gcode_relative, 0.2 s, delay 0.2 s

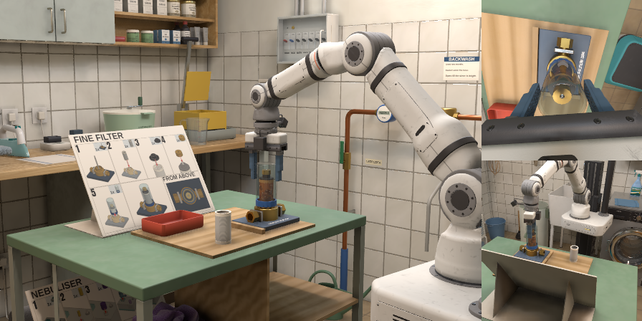R 700 1 148, -1 -1 -100, -93 -36 1, 68. Camera -574 1091 441, 78 -61 -15, -62 -79 0

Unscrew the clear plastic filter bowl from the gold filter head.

G91 G1 X0.1 Y0.0 Z0.0 A0.1 B0.1 C-23.5 S67.5
